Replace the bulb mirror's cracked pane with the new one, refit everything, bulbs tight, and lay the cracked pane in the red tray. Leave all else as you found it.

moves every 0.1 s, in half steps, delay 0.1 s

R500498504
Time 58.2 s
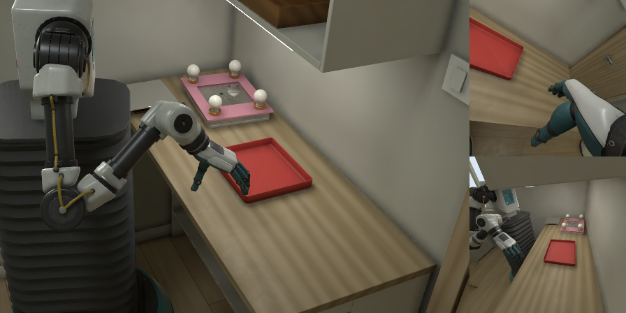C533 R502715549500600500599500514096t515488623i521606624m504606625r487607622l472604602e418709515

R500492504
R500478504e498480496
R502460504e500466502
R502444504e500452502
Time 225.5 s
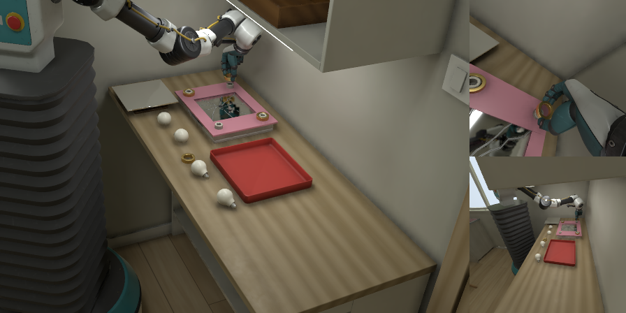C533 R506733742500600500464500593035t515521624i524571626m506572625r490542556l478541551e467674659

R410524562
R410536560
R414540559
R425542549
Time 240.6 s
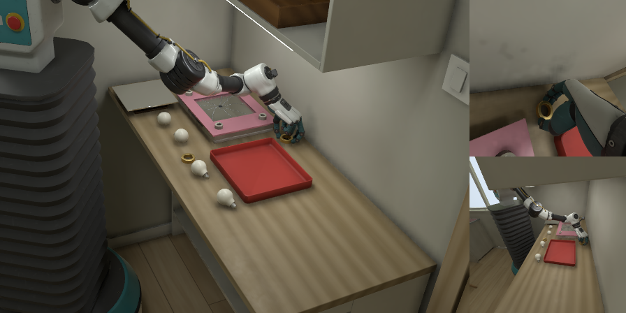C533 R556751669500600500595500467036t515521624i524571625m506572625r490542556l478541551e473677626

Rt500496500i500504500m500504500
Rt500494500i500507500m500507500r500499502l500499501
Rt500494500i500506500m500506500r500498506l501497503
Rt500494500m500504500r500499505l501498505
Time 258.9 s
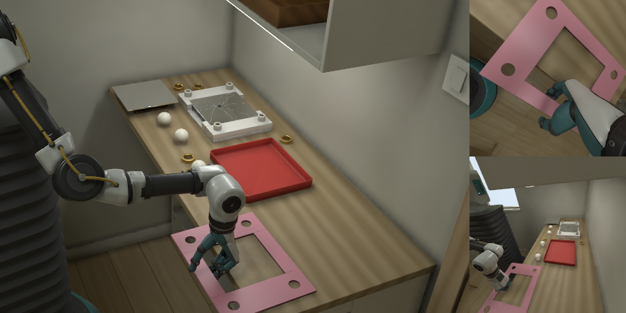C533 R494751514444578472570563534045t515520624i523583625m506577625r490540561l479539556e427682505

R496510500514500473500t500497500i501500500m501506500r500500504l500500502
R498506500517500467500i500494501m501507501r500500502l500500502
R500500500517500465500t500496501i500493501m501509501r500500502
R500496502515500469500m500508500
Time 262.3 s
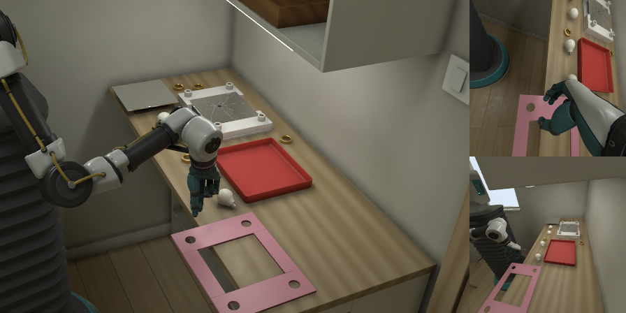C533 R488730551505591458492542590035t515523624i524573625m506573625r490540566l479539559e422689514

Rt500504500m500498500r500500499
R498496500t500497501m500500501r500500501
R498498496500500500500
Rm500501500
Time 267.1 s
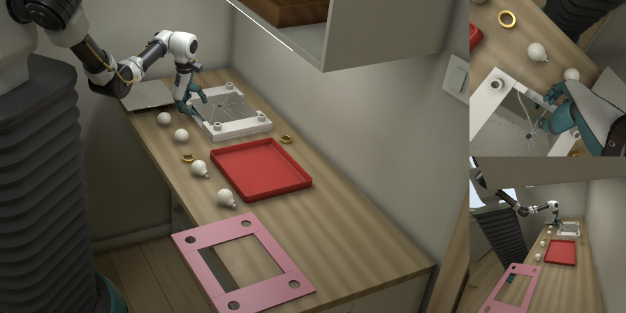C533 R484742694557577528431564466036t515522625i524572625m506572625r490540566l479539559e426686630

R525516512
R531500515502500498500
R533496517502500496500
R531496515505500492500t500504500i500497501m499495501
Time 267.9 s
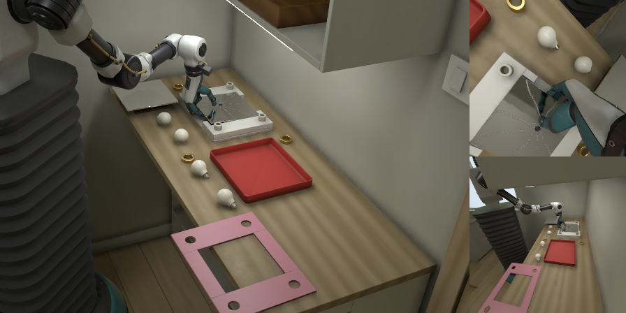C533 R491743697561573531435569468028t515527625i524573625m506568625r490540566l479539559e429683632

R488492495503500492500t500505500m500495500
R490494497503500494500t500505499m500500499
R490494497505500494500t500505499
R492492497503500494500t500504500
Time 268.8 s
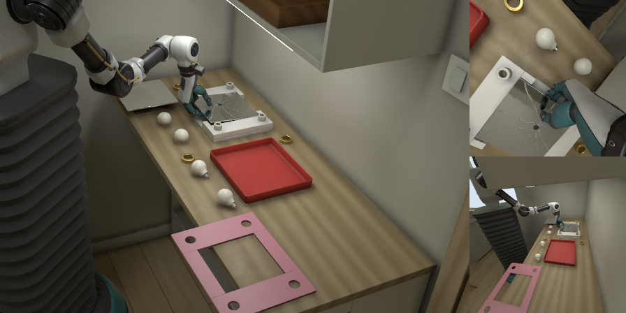C533 R489742696566568533439573469018t516536624i524572625m506567625r490540566l479539559e425686629

Rt502522490i499488497m499488495r500500497l501500497
Rr500500497
Rt502512495i499494499m499489496l501501498
Rm500488495r500500497l500500498
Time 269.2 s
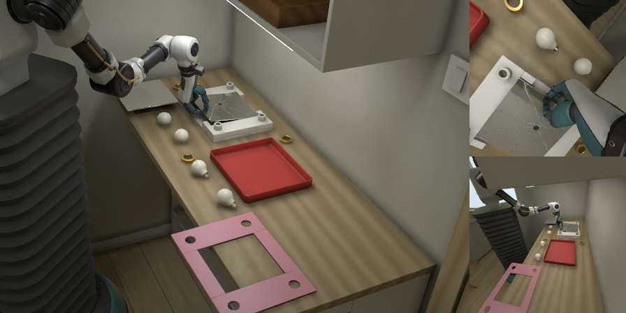C533 R489741697566568533439573470000t516548619i523564623m506563624r490540562l479539556e425686629

Ri499494499l500500498
Rt502513494i500493498m500487495r500500497l500500498
Rt502514494l500501498
Rr499501497l500501498
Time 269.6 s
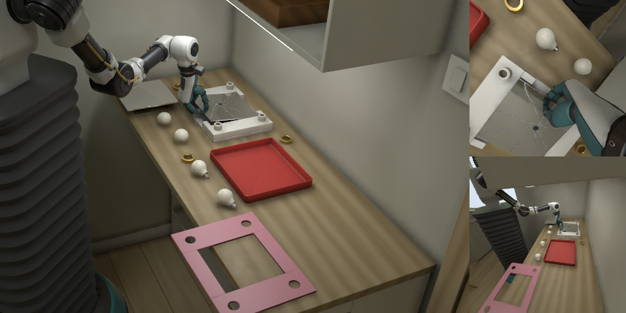C533 R489741696566568533439573469000t516548620i523563624m506561624r491540559l479540553e425686629

Ri499493498m499487494
hold
Rm499486494r500501499l500501499
hold
R496498498
Rt501515493m499486493r500502499
hold
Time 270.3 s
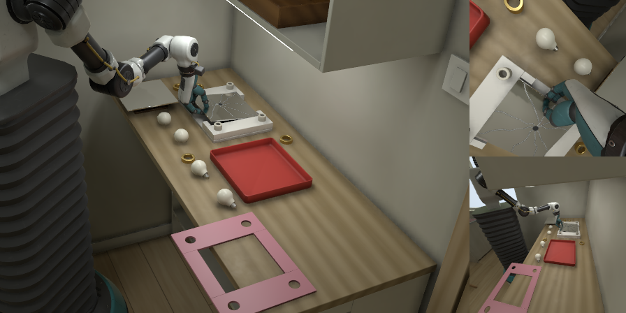C533 R489742696566568533439573470000t516547621i523563624m507561625r490543556l478542551e425686629

hold
R498490500505500492500
R500486500510500483500
R500482498512500477500
R500482500512500475500
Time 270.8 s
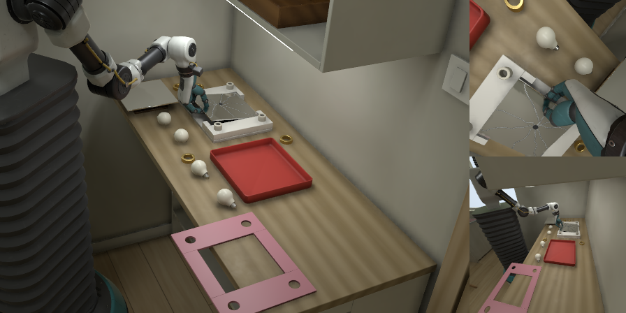C533 R490740696570562535444578472000t516548621i523562624m507561625r490543556l478542551e422689626

R500482502512500475500
R502482502512500475500
R504474502510500479500
R504462502510500481500
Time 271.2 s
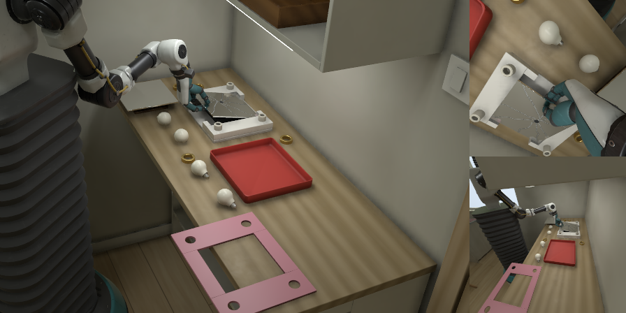C533 R490737697579547540458588479000t516547621i523561623m507560624r490543556l478542551e417692622

R506442503507500487500t502517492m499486494
R506422503
R506408505503502494500
R506414505t501520490m499489495
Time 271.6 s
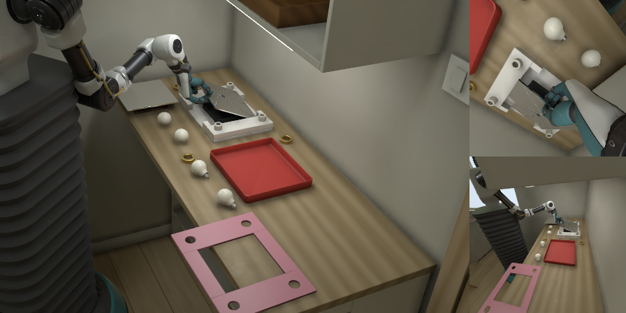C533 R492725698582540541464592482000t517545622i522561623m507558623r490543556l478542551e416692623

R502440502502500496500
hold
hold
hold
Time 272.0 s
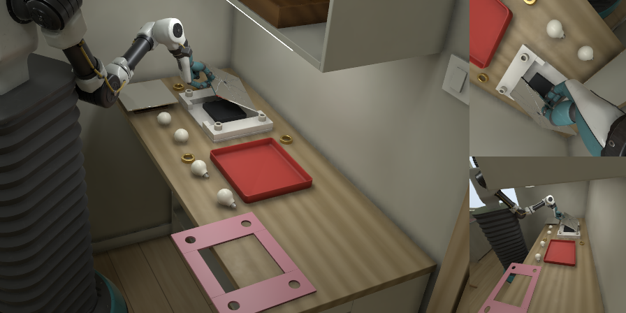C533 R493716698583538542466593483000t517546622i522561623m507558624r490543556l478542551e416692624

R503472490498506498500
R508450477498514498500
R522450454498530498500
R532474433496544498500
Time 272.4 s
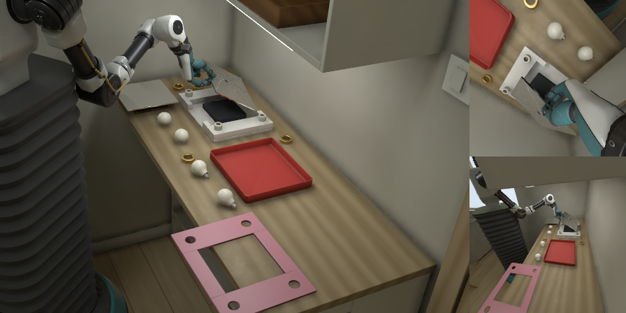C533 R494710695585538536465593485000t517546622i522561623m507558624r490543556l478542551e418691625

R542492415494554497500
R546498408494558497500
R549502404494560499500t499520490
R549502406494560501500
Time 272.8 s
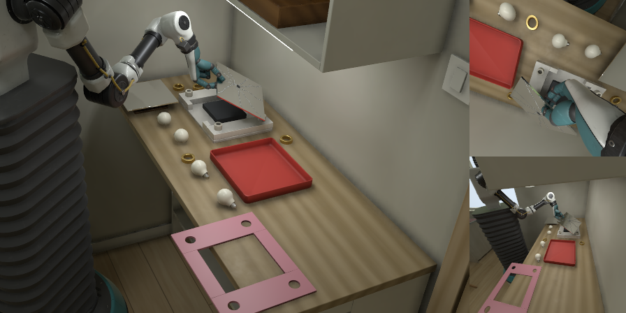C533 R503710678593538503462592494000t517546622i522561623m507558624r490543556l478542551e426690621

R551502404494562501500
R551502406494560501500
R551502404492560501500
R551500404494560501500
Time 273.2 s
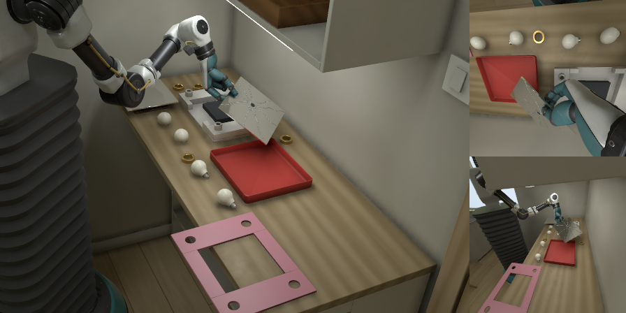C533 R514711658585539464461592506000t517546622i522561623m507558624r490543556l478542551e438687618

R553500404494560501500
R555500403496560504500
R555502403495560506500
R550500408496556504500t499521489i500494499
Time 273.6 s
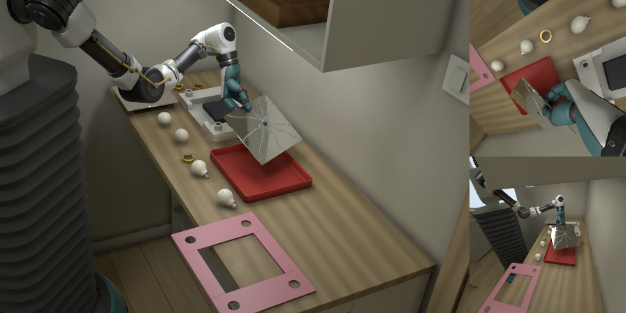C533 R524712638563538433464591518000t517546622i522561623m507558624r490543556l478542551e452680615

R532498439498538502500
hold
R496496498500502500500
hold
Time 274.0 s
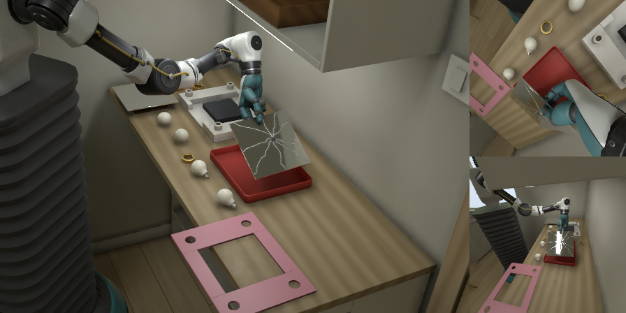C533 R529713628546538420467591525000t517546622i523561624m507558624r490543556l478542551e458676614

hold
hold
R500530502498502500500
R502564504498504502500
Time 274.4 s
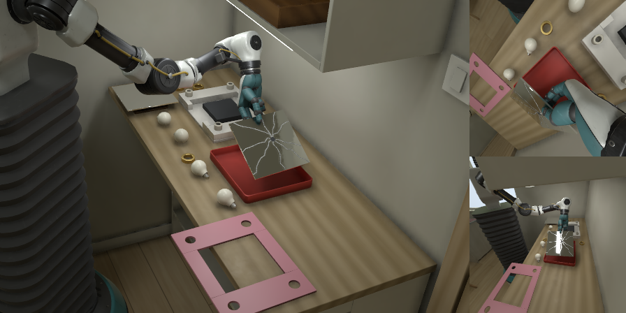C533 R529713628546538420467591524000t517546622i523561624m507558624r490543556l478542551e457675615

R499584508500506504500
R497580510504504504500
R493566513511502507500
R489556515519500510500
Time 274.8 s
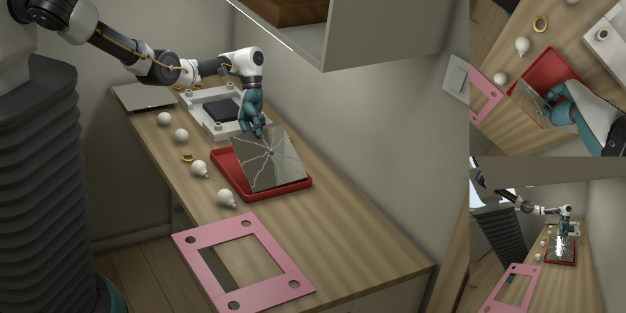C533 R530729629542540418465590526000t517546622i523562624m507558624r490543556l478542551e457670623

R489546515525500510500
R489542511527500510500
R493536507527500512500
R495528506527500512500t498517491i500495498m498490495
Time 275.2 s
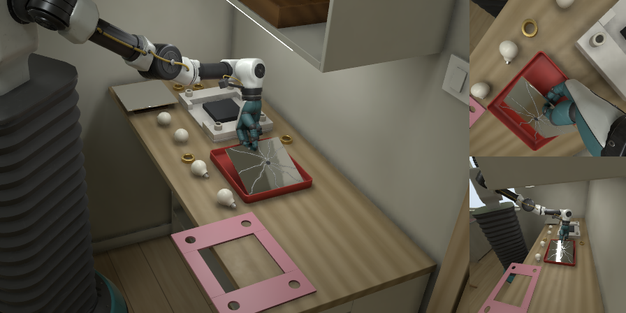C533 R528740633538555426458582539000t517547621i523562625m507559624r490543556l478542551e458669622

R496516502528506507500t497512494i500496498m498492496
R496508496526512502500t497507497i500497499m499494497
R499500492524516498500t500502499i500498500m501497499
R499498492524516496500t501497500i500501500m501500499
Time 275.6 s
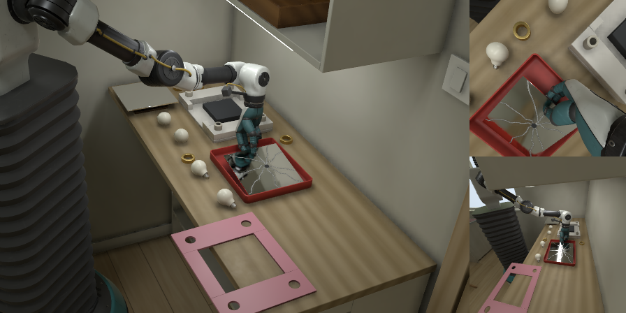C533 R528744633532569435457572555000t515548621i524565625m506561625r490543556l478542551e460673614

R499500492522516496500t501495501i499502500m501502500
R499502492524514496500t501499500i499500500m500499499
R501504494528510505500t501498500i500501500m500501499
R499508492533504511500t500489501i500506500m500505499r500499501l500499501
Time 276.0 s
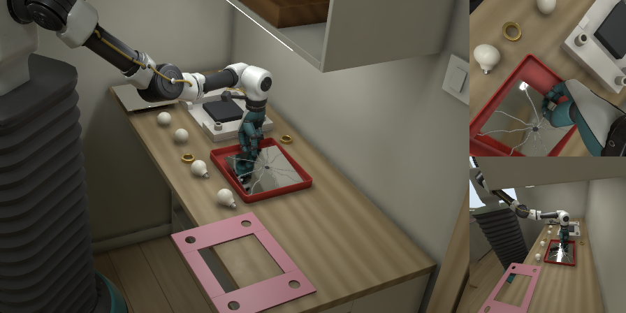C533 R528745633528578443465563569005t516545621i523566625m507563625r490543556l478542551e461677602

R501506492535500515500t499475502i500516500m500514499r500499502l500500503
R501502488535500517500i500510500m500509500r500498506l500499503
R503498488535500517500t499478501i500517499m499517499r500499504l501497504
R501500488533500515500t500491501i500513499m499507500r500497504l501498505
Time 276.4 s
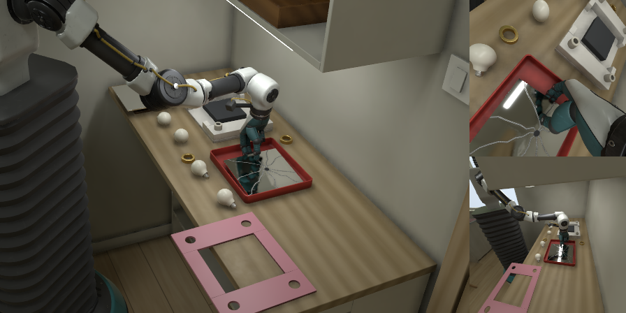C533 R528747632518591462460542581038t515523623i523578625m507575625r490541560l478541554e465674593

R501500488531500515500t500486501i500522499m499516500r500498504l500500503
R501500490527500512500t500494501i500517499m500509500l500501503
R496498502519500510500t500491500i501519498m500512499l500500502
R491500511i500511498m500503500r500501502
